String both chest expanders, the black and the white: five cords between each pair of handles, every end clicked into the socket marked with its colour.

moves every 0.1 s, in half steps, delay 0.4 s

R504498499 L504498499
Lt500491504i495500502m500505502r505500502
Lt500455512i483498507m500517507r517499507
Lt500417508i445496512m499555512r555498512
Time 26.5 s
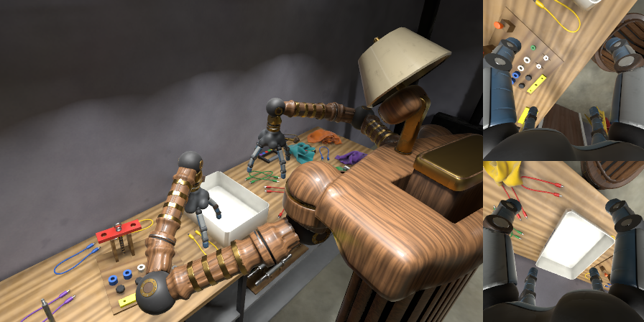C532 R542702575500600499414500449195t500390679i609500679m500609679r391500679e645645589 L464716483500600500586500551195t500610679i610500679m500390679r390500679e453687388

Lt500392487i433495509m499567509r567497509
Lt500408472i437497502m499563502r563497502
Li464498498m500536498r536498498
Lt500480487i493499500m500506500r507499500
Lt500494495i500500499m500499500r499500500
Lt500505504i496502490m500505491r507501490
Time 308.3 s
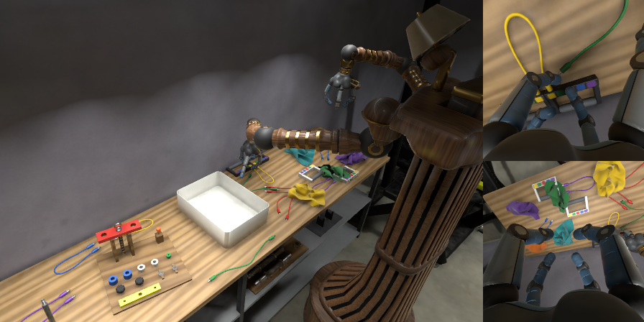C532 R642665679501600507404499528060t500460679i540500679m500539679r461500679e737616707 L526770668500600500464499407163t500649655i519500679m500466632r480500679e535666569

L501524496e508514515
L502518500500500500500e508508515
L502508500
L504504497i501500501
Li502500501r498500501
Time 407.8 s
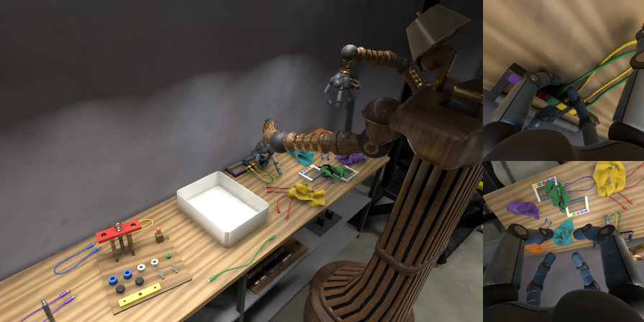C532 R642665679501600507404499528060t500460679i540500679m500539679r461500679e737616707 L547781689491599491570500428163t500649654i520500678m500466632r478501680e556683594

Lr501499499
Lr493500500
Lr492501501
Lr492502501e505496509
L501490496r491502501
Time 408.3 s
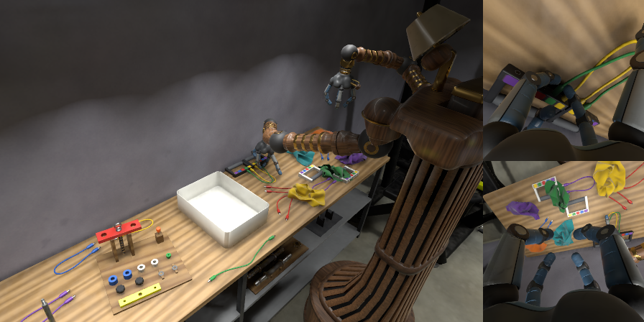C532 R642665679501600507404499528060t500460679i540500679m500539679r461500679e737616707 L547781688491599491570500428163t500649654i520500679m500466632r487499680e556683594

L503480493r492502502
L506464485r498500501
L507454477r503499500
L507456467r505498498e474484474
L508466458e473486468
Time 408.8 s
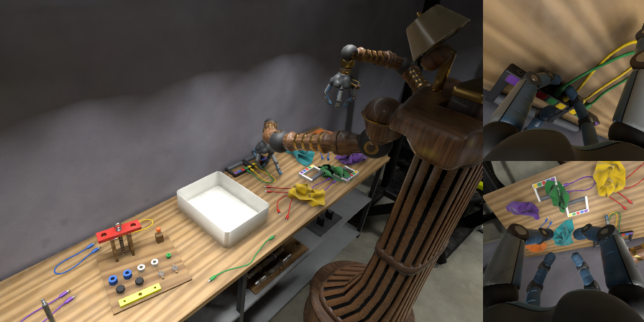C532 R642665680501600507404499528060t500460679i540500679m500539679r461500679e737616707 L547781689490599491569500428163t500649654i520500679m500466632r480501680e556682594

L505476465
L502484475
hold
L501498496
hold
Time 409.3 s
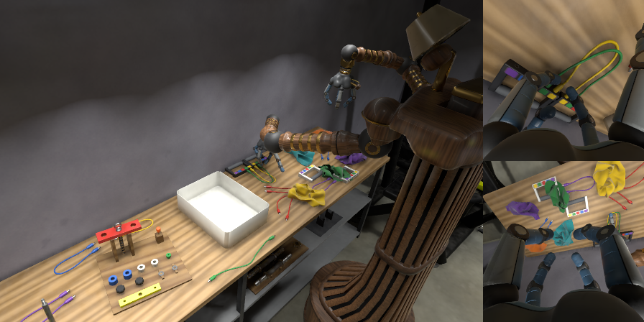C532 R642665679501600507404499528060t500460679i540500679m500539679r461500679e737616707 L549771682490599492569501428163t500649654i520500679m500466632r480500679e548679585

hold
hold
hold
hold
L509496491
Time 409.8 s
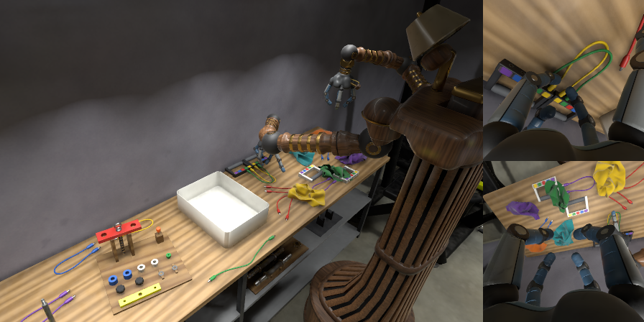C532 R642665679501600507404499528060t500460679i540500679m500539679r461500679e737616707 L549769679491599491569500428163t500649654i520500679m500466632r480500679e546678583

L519492479
L533488465
L542486455e486502472
L535488462
L522492474
L512496486
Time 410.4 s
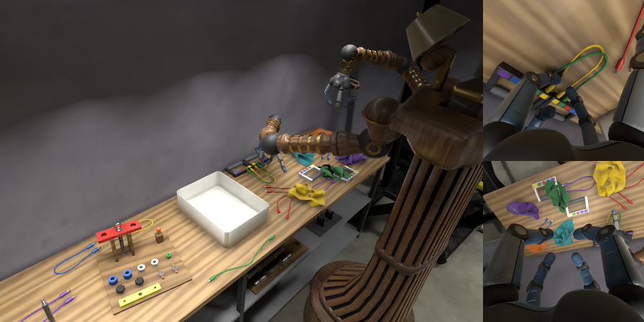C532 R642665680501600507404499528060t500460679i540500679m500539679r461500679e737616707 L552768676491599491570500428163t500649654i520500679m500466632r480500679e545679581

L503498495
hold
hold
hold
hold
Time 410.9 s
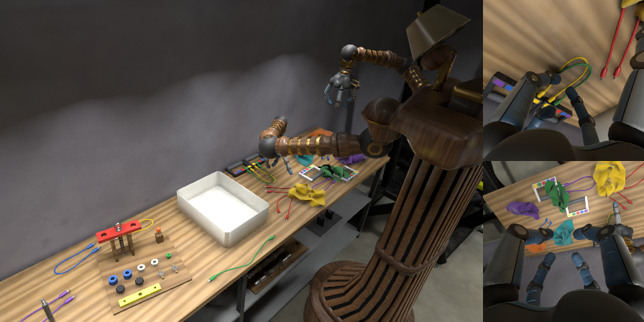C532 R642665679501600507404499528060t500460679i540500679m500539679r461500679e737616707 L559766669490599491569500428163t500649654i520500679m500466632r480500679e542679574

hold
L501498490500510500500
L503500479500524498500
L505500463500542498500
L505500449500558498500e476486459
L505502441497570496500e473480451
L507502436497574496500e474480449
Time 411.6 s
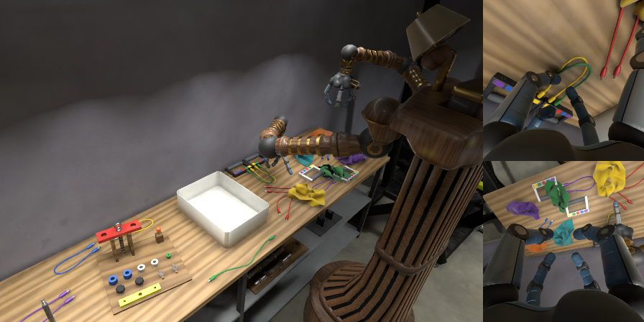C532 R642665679501600507404499528060t500460679i540500679m500539679r461500679e737616707 L559766668490599491567500426163t500649654i520500679m500466632r480500679e542679574

L507502436497574496500e476478445
L507504436497576496500e478476447
L505504437497576496500
L505502437495574497500
L505500437495574497500
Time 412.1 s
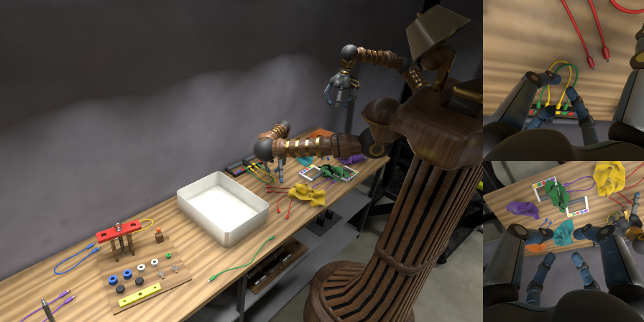C532 R642665679501600507404499528060t500460679i540500679m500539679r461500679e737616707 L560767655489599497516498401163t500649654i520500679m500466632r480500679e535675561

L507502438497576496500e485466452
L507504438497576496500e485460452
L507502436497574496500e489464455
L507502436497574496500e492466457
L505502439495576497500e492464461
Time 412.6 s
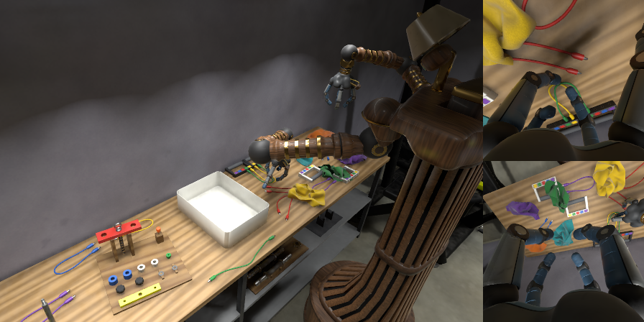C532 R642665679501600507404499528060t500460679i540500679m500539679r461500679e737616707 L562768638491600502445497416163t500649654i520500679m500466632r480500679e529668544

L505502439495576497500e493458465
L507500438497574496500e495456468
L507500438498574498500e496454470
L507500436496576501500
L507500438496576501500
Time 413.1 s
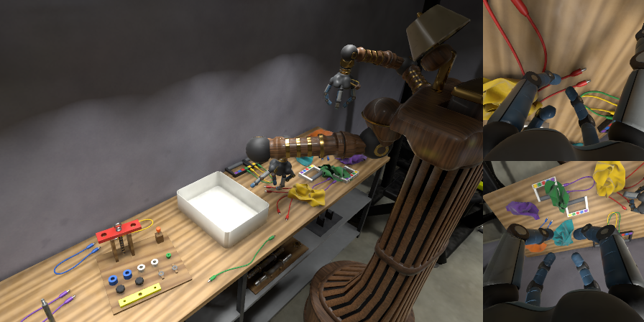C532 R642665679501600507404499528060t500460679i540500679m500539679r461500679e737616707 L563769621496600505403498475163t500649654i520500679m500466632r480500679e526657530

L507500438496574501500
L507500438496574501500
L507498440498576500500e504450497
L508498442498572502500e502446500
L506498447496564503500e502474488
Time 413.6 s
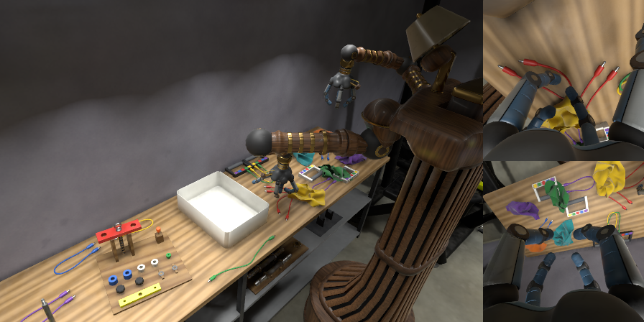C532 R642665679501600507404499528060t500460679i540500679m500539679r461500679e737617707 L565769604501600504412499547163t500649654i520500679m500466632r480500679e525644522

L506498461496546501500e502506475
L504500473498528500500e501506480
L502500488500514500500
hold
hold
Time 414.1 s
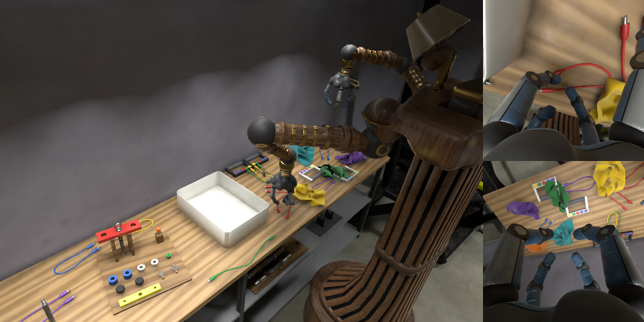C532 R642665679502600507404499528060t500460679i540500679m500539679r461500679e737616707 L566769587500600501463499593163t500649654i520500679m500466632r480500679e526632518

hold
hold
hold
hold
hold
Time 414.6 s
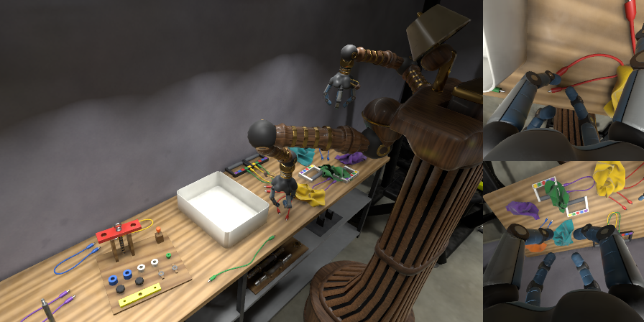C532 R642665679502600507404499528060t500460679i540500679m500539679r461500679e737616707 L566770584501600500476500597163t500649654i520500679m500466632r480500679e526632515

hold
L504498501
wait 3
L498508500500504502500
L494520503500508502500
L492532503500510500500e498540498
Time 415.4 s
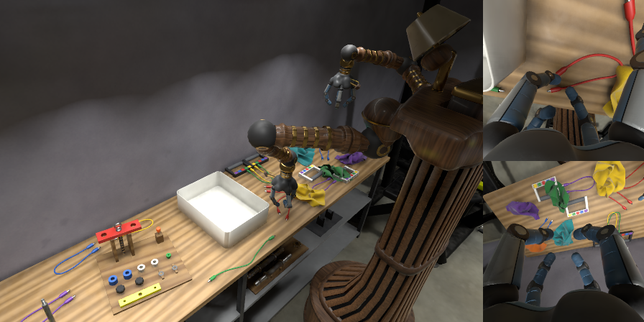C532 R642665679502600507404499528060t500460679i540500679m500539679r461500679e737616707 L567770584501600500476500597163t500649654i520500679m500466632r480500679e526632515

L490538503498510500500e498558488
Re496502501 L494536503500508502500e499552494
L498528500e501534504
L502522500e501526506
L504518499
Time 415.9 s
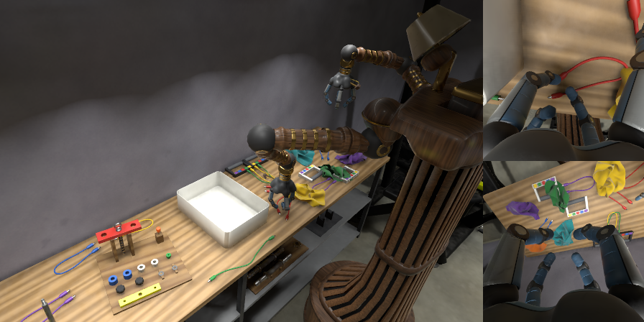C532 R642665679501600507404499528060t500460679i540500679m500539679r461500679e737616707 L565775585500600500481500598163t500649654i520500679m500466632r480500679e526637515

L502510500
L502506498i500500501r498501501
Lr497501502
Li501501502r496502503
Lr495502503
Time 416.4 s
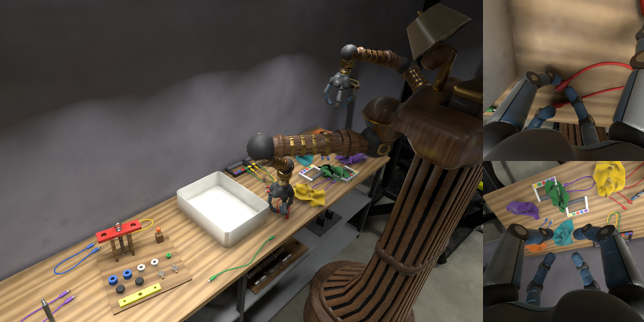C532 R642665679501600507404499528060t500460679i540500679m500539679r461500679e737616708 L564782586500600500484500599163t500649654i520500678m500466632r482500678e526646514

Li502500503r494502504
L502504498i503500503r493502504
hold
L502506500
hold
hold
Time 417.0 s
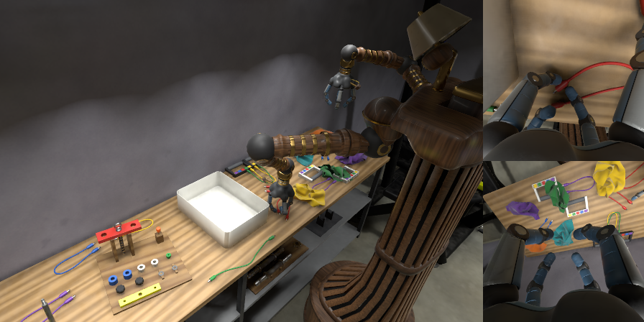C532 R642665679501600507404499528060t500460679i540500679m500539679r461500679e737616708 L564782585499600500484500599163t500649654i518500679m500466632r481500679e526646514

Li487500494r511500497
hold
hold
Lr505500498
Li491500496
Lr504500498
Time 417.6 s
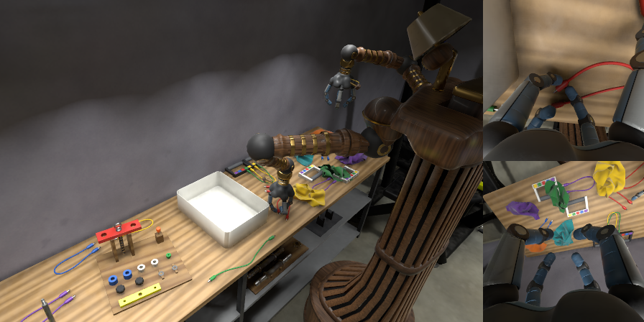C532 R642665679501600507404499528060t500460679i540500679m500539679r461500679e737616708 L564782585500600500484500599163t500649654i514500678m500466632r484500679e526645514

hold
hold
Lr504501499
Li492500496
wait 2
L500498498r503500499
L502490498
L504484497r505500498
L504482497i492500496r507500498
L502488500
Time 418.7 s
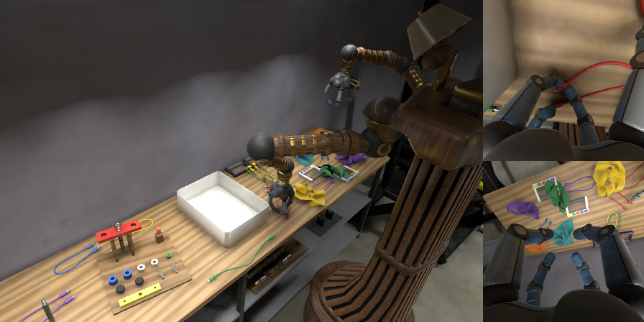C532 R642665679501600507404499528060t500460679i540500679m500539679r461500679e737616708 L564782586500600500484500599163t500649654i513500678m500466632r484500679e526645514

L502494500r508500497
Li493500496r507500497
hold
hold
hold
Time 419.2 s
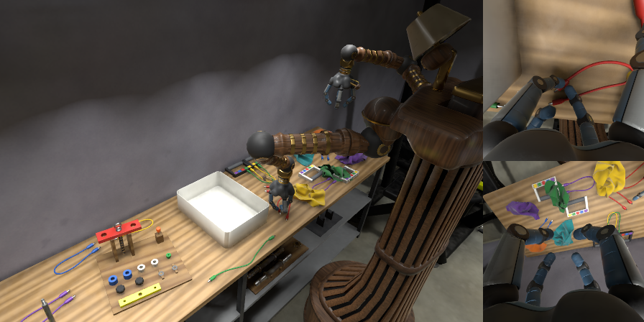C532 R642665679502600507404499528060t500460679i540500679m500539679r461500679e737616708 L564779585499600500484500599163t500649654i507500676m500466632r486500680e526643513

hold
Li509500502r493500501
Lr492500501
Li510500503r492500501
Li511500504r496500500
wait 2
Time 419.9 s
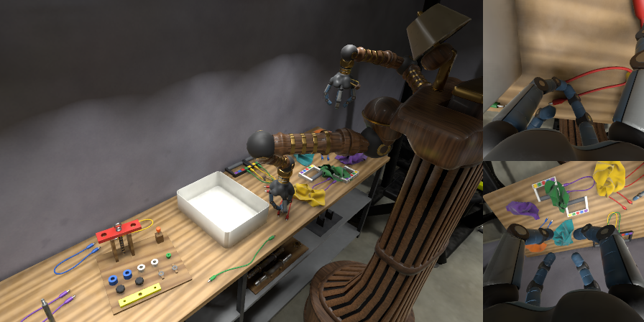C532 R642665679502600507404499528060t500460679i540500679m500539679r461500679e737616708 L564778585499600500484500599163t500649654i505500674m500466632r488500679e526643513

hold
hold
hold
L502486500
L502474500
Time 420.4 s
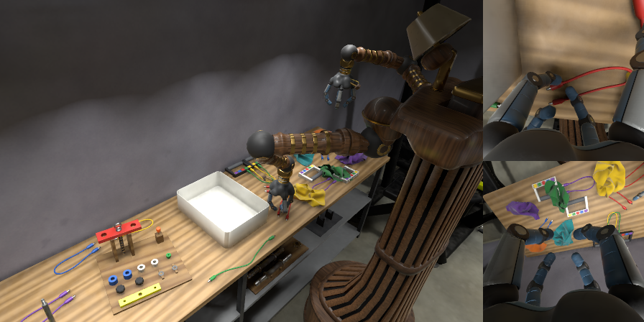C532 R642665679502600507404499528060t500460679i540500679m500539679r461500679e737616708 L564778585499600500484500599163t500649654i519500679m500466632r481500679e526643513

L504458499
L504448499
L502454500
L502468500
L502484500
hold
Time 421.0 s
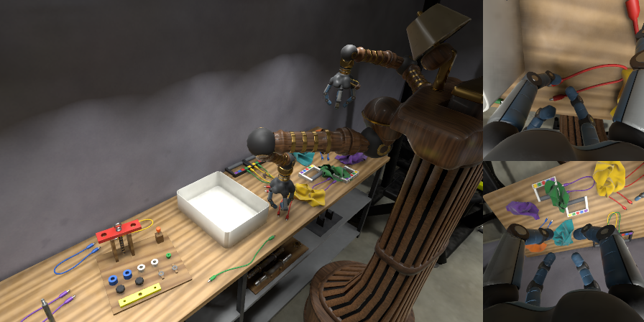C532 R641665679502600507404499528060t500460679i540500679m500539679r461500679e737616708 L564773585499600501484499599163t500649654i520500679m500466632r481500679e526638513

L502498498
hold
hold
hold
L509500491498506500500
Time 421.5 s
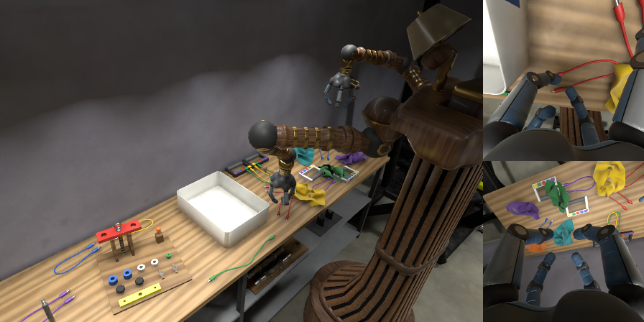C532 R642665679502600507404499528060t500460679i540500679m500539679r461500679e737616708 L564766585499600500484500599163t500649654i520500679m500466632r481500679e526632512

L515504480498516500500
L525506464500530500500
L535508448500540500500
L540510440500546498500
L540510442500544498500
L530506457500532500500
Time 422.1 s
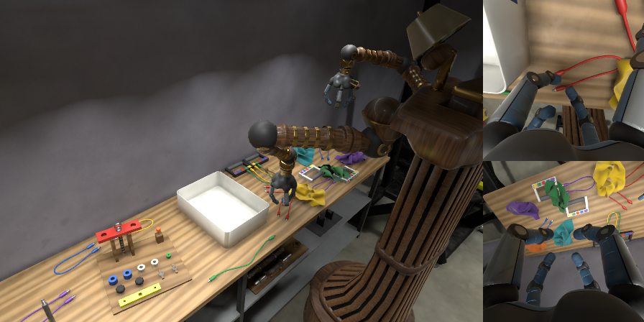C532 R642665679502600507404499528060t500460679i540500679m500539679r461500679e737616708 L566767582499600500493500600163t500649654i520500679m500466632r481500679e526630511

L519504475498520500500
L510502488498510500500
hold
hold
L502498500
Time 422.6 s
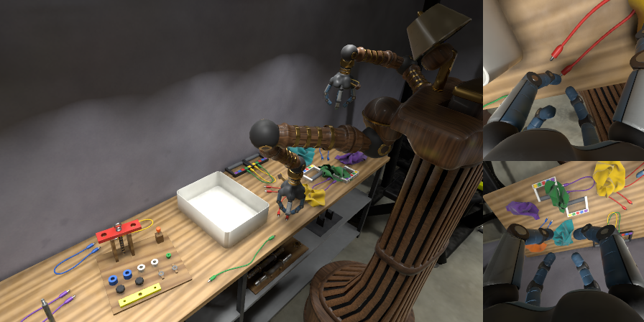C532 R642665679501600507404499528060t500460679i540500679m500539679r461500679e737616708 L575769569500600500528500596163t500649654i520500679m500466632r481500679e527629508

hold
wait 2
L501508508500498500500
L498520514
L497530521500496500500e494538517
L498536525502496500500e496548517
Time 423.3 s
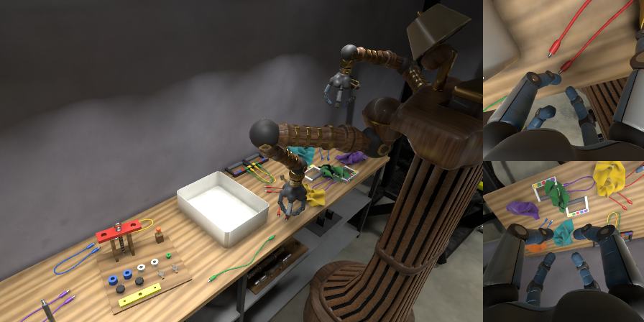C532 R642665679501600507404499528060t500460679i540500679m500539679r461500679e737616708 L576769568500600499532501595163t500649654i520500679m500466632r481500679e527628509

L499536518e496542515
L501532508
L502526502500498502500
L502520500
L502510498
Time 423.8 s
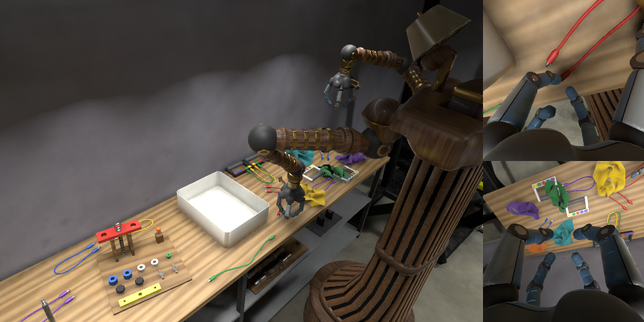C532 R642665679501600507404499528060t500460679i540500679m500539679r461500679e737617707 L575776572500600500530500596163t500649654i520500679m500466632r481500679e526636512

Lr498500501
Li502500501r497500501
Lr496500502
Li503500502r495500503
Lr494501503
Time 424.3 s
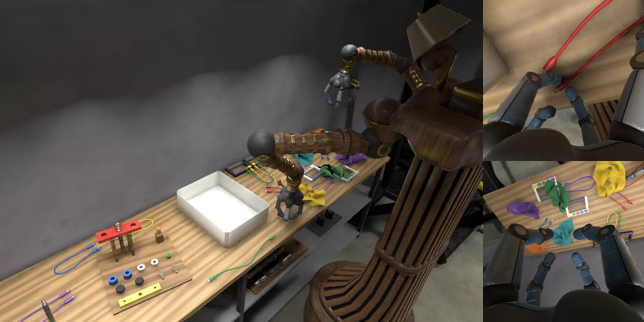C532 R642665679501600507404499528060t500460679i540500679m500539679r461500679e737616707 L575782573500600500529500596163t500649654i519500678m500466632r481500678e526642513

L502504498i504500503r493501504
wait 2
L502504498i492500499r508500499
Li492499499
Li492499499
Li492499499r508499499
hold
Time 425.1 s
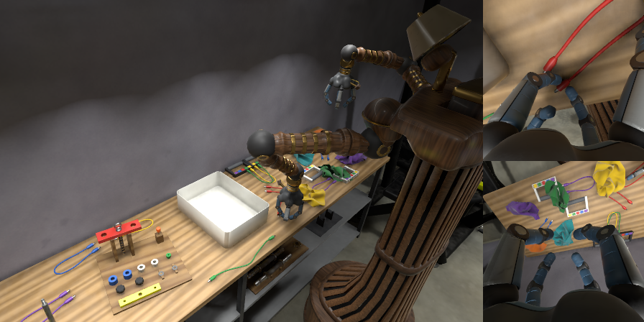C532 R642665679501600507404499528060t500460679i540500679m500539679r461500679e737616707 L575782573500600500529500596163t500649654i519500679m500466632r481500679e526642513

Li492499499r508500499
Li491500498
Li489500496r509500498
Li486500493r512501495
Li487501493r515501492
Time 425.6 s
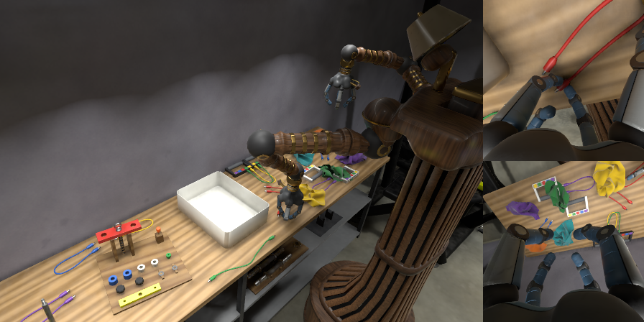C532 R642665679501600507404499528060t500460679i540500679m500539679r461500679e737616707 L575781573500600500529500596163t500649654i514500681m500466632r485500681e526641513

Li489501494r516501491
Li490501494
L500510498
L500504498
L500498498
L500488498i494499496r505499497
L500480498i490499494r506499496
L504480499i488498493r507498496
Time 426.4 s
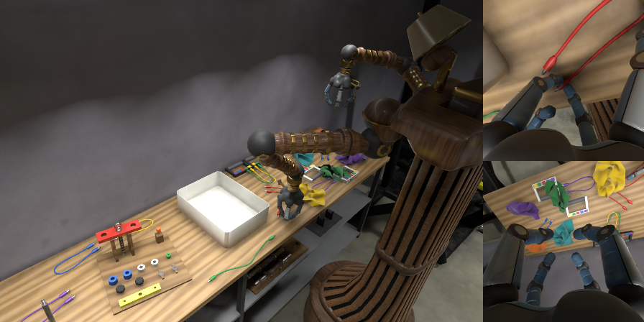C532 R642665679501600507404499528060t500460679i540500679m500539679r461500679e737616707 L575781573500600500529500596163t500649654i514500681m500466632r487500681e526641513

L504484499i484499491r510499494
L502490500i483500491r514500492
Lr517501491
hold
hold
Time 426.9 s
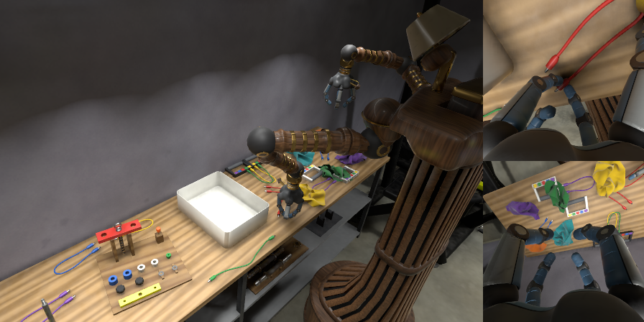C532 R641665679502600507404499528060t500460679i540500679m500539679r461500679e737616707 L574778573500600500529500596163t500649654i514499680m500466632r485499681e526638513

hold
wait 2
L502486498
L502468498
L502444502500496500500e505454493
L501424508500490500500
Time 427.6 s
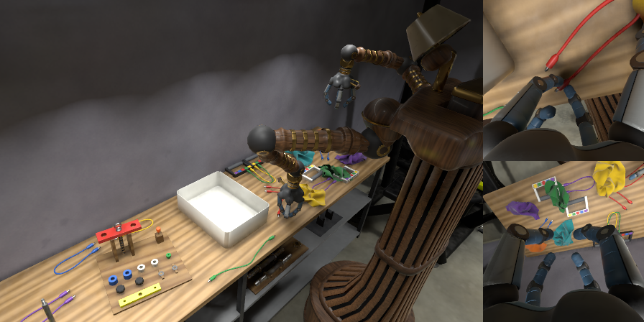C532 R642665679502600507404499528060t500460679i540500679m500539679r461500679e737616707 L574777573500600500529500596163t500649654i513500680m500466632r485500681e526637513

L499410522500480498500
L499402536500472498500
L500402542500458500500e511450492
L498406541500442500500e508482471
L497418533500432498500
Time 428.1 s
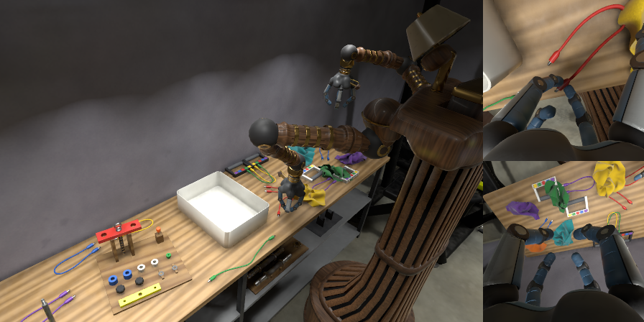C532 R641665679502600507404499528060t500460679i540500679m500539679r461500679e737616707 L574765574500600500525500597163t500649654i513500680m500466632r485500681e527627511

L498434525500428500500
L497444521500424500500
L497446521500424500500
L497448521500424500500e500508488
L497448521500424500500e498518486
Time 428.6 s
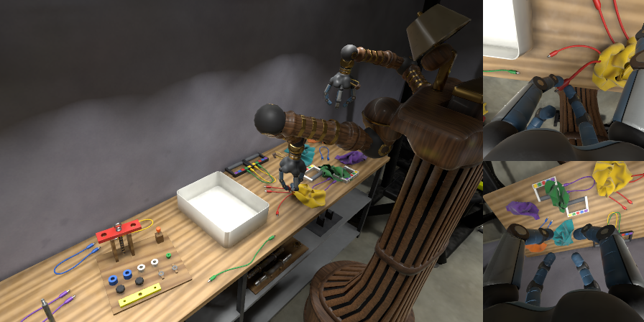C532 R642665679502600507404499528060t500460679i540500679m500539679r461500679e737616707 L573740584500600500480500598163t500649654i513500680m500466632r485500681e530613507

L497448519500424498500e501498496
L497448519500424500500e505478507
L497450519500424500500e498506500
L497452519500426500500e493520497
L494456517500426500500e499498504
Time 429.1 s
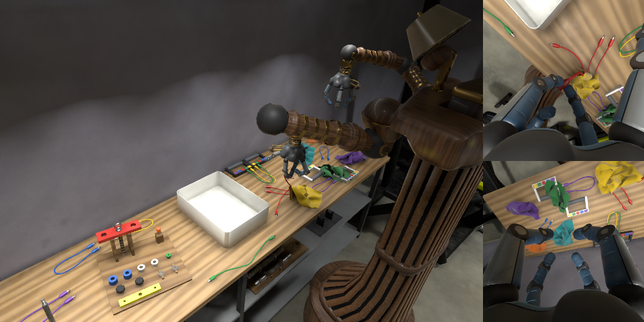C532 R642665679501600507404499528060t500460679i540500679m500539679r461500679e737616707 L571725590500600500419500559163t500649654i513500680m500466632r485500681e532611503

L494458515500426500500e503484510
L496456515500426500500e496508503
L496458513500424500500
L494462511500424498500
L492462511500426498500e497508507
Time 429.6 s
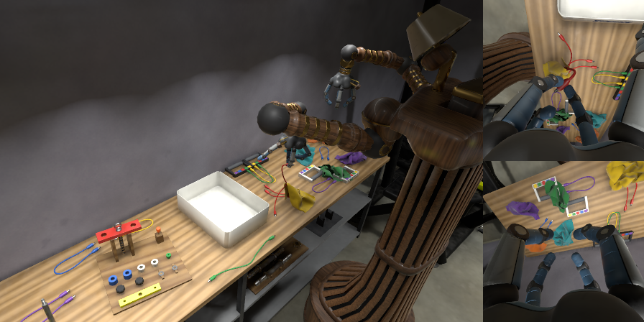C532 R642665679502600507404499528060t500460679i540500679m500539679r461500679e737616707 L569711595500600500401500490163t500649654i513500680m500466632r485500681e533609502

L494462511500426500500e495510507
L492464513500426500500e502486514
L490474518500428500500e499494518
L487492524500432500500e487524524
L477520536500436500500
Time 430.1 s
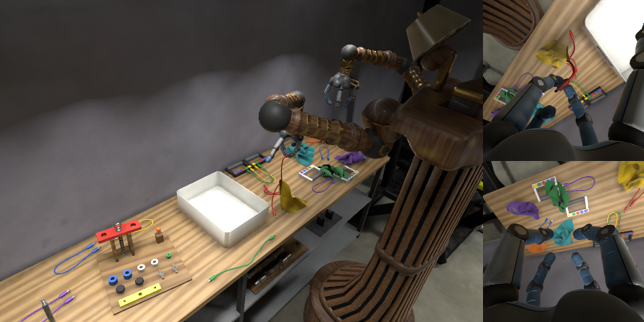C532 R642665679501600507404499528060t500460679i540500679m500539679r461500679e737616707 L567700599501600500433501425163t500649654i513500680m500466632r485500681e533609502

L469546547500442500500
L465570554500450500500
L464586558500458502500e479546566
L462592558500462502500e482552567
L462592558502462502500e485558565
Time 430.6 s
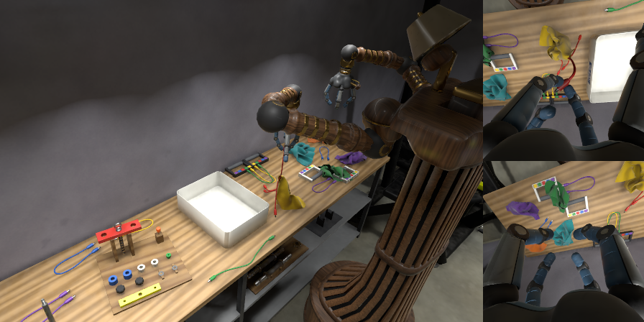C532 R642665679501600507404499528060t500460679i540500679m500539679r461500679e737616707 L563697605501600500496500400163t500649654i513500680m500466632r485500681e531610507

L462592558502462502500e487564561
L462590558502462502500e491566564
L462590560504466499500e494570557
L462590560506470497500e497576551
Re496504501 L462586560509478495500e500578540
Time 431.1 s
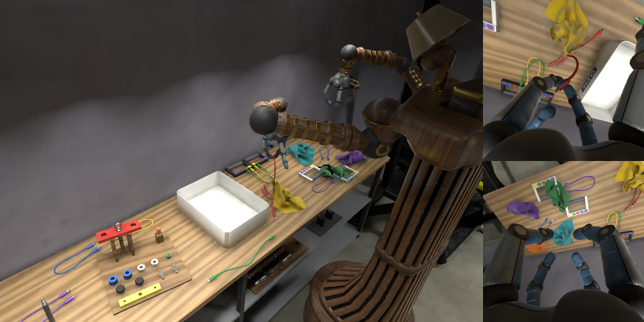C532 R641665679502600507404499528060t500460679i540500679m500539679r461500679e737616707 L552721621501600499538499408163t500649654i513500680m500466632r485500681e526623524

L464584560515486490500e504588528
L464582560518494485500e507592519
L464580560520498483500e511594523
L466576558520500483500e516594524
L467568553518500487500e519582532
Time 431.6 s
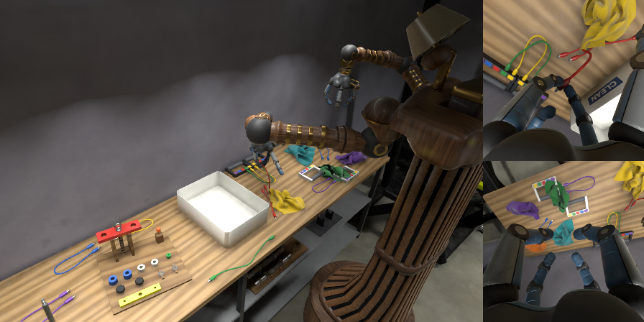C532 R642665679502600507404499528060t500460679i540500679m500539679r461500679e737616707 L541746638505600502565498424163t500649654i513500680m500466632r485500681e525642538

L472556543513500492500
L477544534
L481530523
L488520516
L493508509
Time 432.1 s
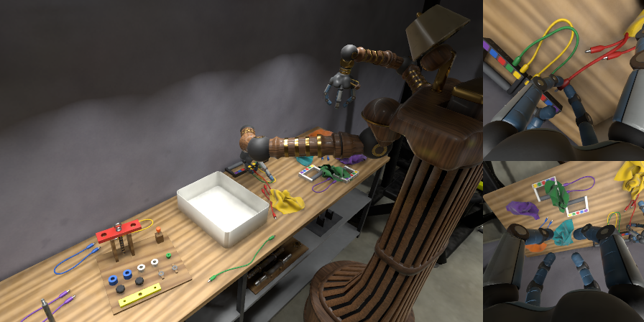C532 R641665679501600507404499528060t500460679i540500679m500539679r461500679e737616707 L531768655521596517567498426163t500649654i513500680m500466632r485500681e529666545

hold
hold
L502498498
hold
hold
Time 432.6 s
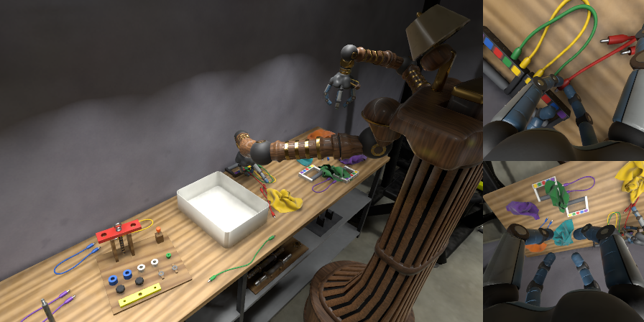C532 R642665679501600507404499528060t500460679i540500679m500539679r461500679e737616707 L526776661523595519567499426163t500649654i513500680m500466632r485500681e532673551

hold
L499504504498500502500
L495510509497498505500
L492514511495498507500
L490514514495498507500
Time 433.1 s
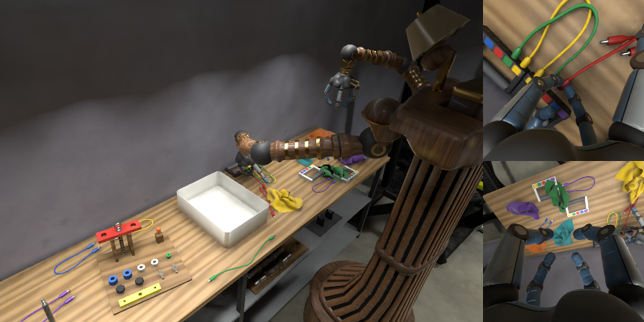C532 R642665679501600507404499528060t500460679i540500679m500539679r461500679e737616707 L526776661522595520567500426163t500649654i513500680m500466632r485500681e532673551

L492508513
L492502511
L495498509500498502500e507500521
L497498507e505496521
L499498504i501500500r503500498
